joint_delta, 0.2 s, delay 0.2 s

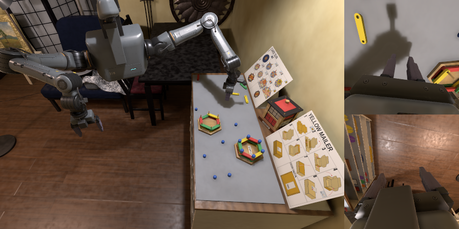R joints 132 38 -122 110 -75 29 156, 463 -223 278, 0 0 -100, 0 -100 0, 94. L joints 3 111 -40 95 -51 18 -31, 286 663 87, 0 0 -100, 82 -57 1, 32. Torso joints 523. Base. Camera 1121 44 1011, -65 16 -75, 28 96 -4

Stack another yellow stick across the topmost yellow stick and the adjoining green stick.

R500499500500500500500500 L518503370391577576444500 B500500500
